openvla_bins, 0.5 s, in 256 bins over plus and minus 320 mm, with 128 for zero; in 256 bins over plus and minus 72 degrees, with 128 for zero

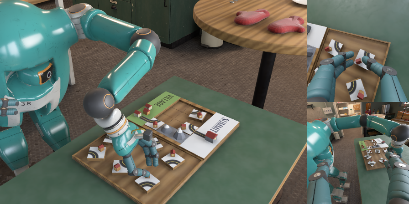R -373 -20 755, 65 -9 75, 71 43 -56, 126, tips 0 -75 146, 12 74 147, -12 74 147. L -13 174 848, 48 73 48, -39 67 -63, 19, tips 0 18 145, 12 -17 147, -12 -18 147. Base. Camera 679, 1 -83 -55

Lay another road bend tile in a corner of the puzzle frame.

128 128 128 128 128 128 255 128 128 128 128 128 128 128 128 128 127 129 129 129 127 127 38 128 128 128 128 128 128 128 128 128 128 128 128
